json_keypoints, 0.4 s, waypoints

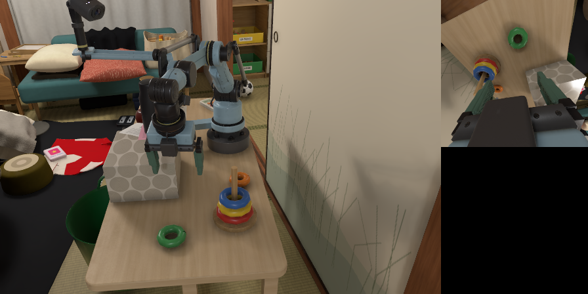R 428 -215 851, -22 6 -97, -29 -96 0, 94. Camera 1140 -246 1308, -85 16 -50, 20 98 -3
{"arm": {"points": [453.9, -222.4, 967.7, 444.4, -160.0, 850.7, 411.7, -269.2, 850.7]}}

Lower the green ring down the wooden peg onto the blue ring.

{"arm": {"points": [480.8, -263.3, 821.5, 470.6, -199.0, 705.7, 432.0, -306.3, 705.6]}}
